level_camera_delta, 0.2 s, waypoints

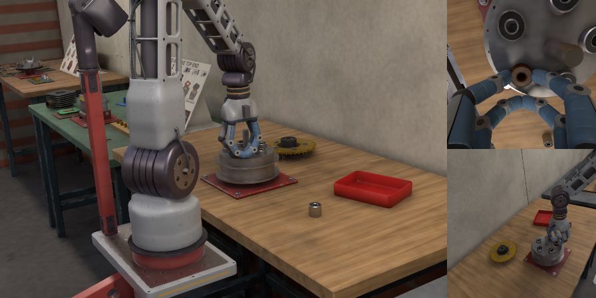R 21 454 1460, 1 100 0, 93 0 37, 22, tips 18 -18 146, 18 20 146, -18 5 141, -18 -4 141. Camera 1398, -2 29 96, 100 6 0

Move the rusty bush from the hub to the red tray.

R495498499500536500485t500533482i500455472m500471481r500527482
